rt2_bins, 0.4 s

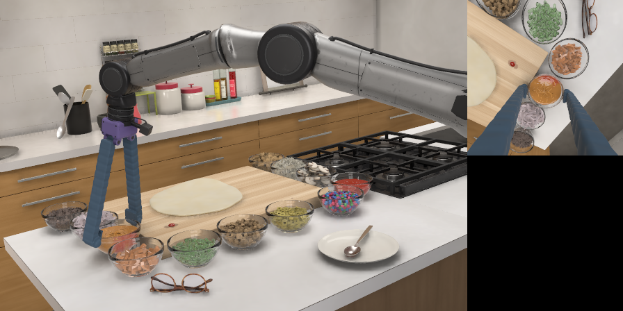R 949 536 73, 20 10 -97, -43 91 0, 135. Camera -401 1040 602, 81 -54 -25, -57 -82 -7

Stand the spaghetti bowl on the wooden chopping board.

0 128 127 134 128 128 128 107
